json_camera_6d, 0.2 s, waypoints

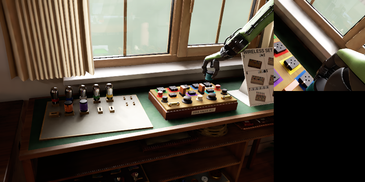R 371 -83 1187, -1 86 51, -54 -43 72, 27, tips 15 26 124, 24 67 125, 7 68 125, -10 43 56. Base. Camera 569, 3 -90 -43
{"arm": {"position": [0.371, -0.083, 1.187], "rotation": [-0.839, 0.269, -0.473, -0.545, -0.433, 0.718], "gripper": 0.027, "thumb": [0.015, 0.026, 0.124], "index": [0.024, 0.067, 0.125], "middle": [0.007, 0.068, 0.125], "ring": [-0.010, 0.043, 0.056]}, "base": [0.000, 0.000, 0.000]}

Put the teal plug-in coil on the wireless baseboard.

{"arm": {"position": [0.385, -0.053, 1.198], "rotation": [-0.868, 0.189, -0.460, -0.496, -0.391, 0.775], "gripper": 0.013, "thumb": [0.016, 0.040, 0.120], "index": [0.023, 0.060, 0.124], "middle": [0.006, 0.061, 0.122], "ring": [-0.010, 0.043, 0.056]}, "base": [-0.001, 0.000, -0.001]}
